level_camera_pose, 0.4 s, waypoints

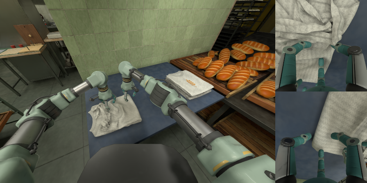R -68 504 499, 0 100 0, -96 0 -26, 62, tips 0 -39 147, 34 19 147, -34 20 147. L -216 535 442, 0 100 0, -94 0 33, 62, tips 0 39 147, 34 -19 147, -34 -19 147. Base. Head 0 42. Camera 561, 0 67 74, 100 0 0
R483626375500600500404500474062t500500500i500500500m500500500 L446634361500600500406500533062t500500500i500500500m500500500 B500500500 E500500

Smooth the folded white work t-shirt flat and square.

R482629376500600501408500462062i499501500 L446634361500600500405500533062i500499500m499499499
